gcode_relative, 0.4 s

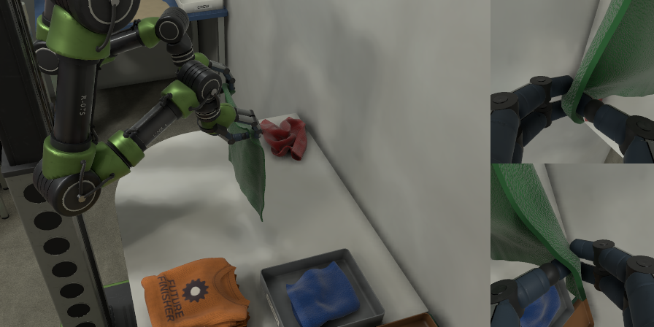R 399 -107 347, 79 8 -61, 61 -18 77, 0, tips 0 -4 141, 12 7 144, -12 7 144. L 398 109 349, 79 -8 -61, -61 -18 -77, 0, tips 0 3 140, 12 -7 144, -12 -6 144. Base. Camera 61 -1103 1152, 23 72 -65, 95 -30 0

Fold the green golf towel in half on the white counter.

T1 G91 G1 X-21.1 Y0.0 Z-6.9 A-0.2 B1.4 C0.0 S0.0
T2 G91 G1 X-20.8 Y0.1 Z-6.8 A-0.2 B1.3 C0.0 S0.2
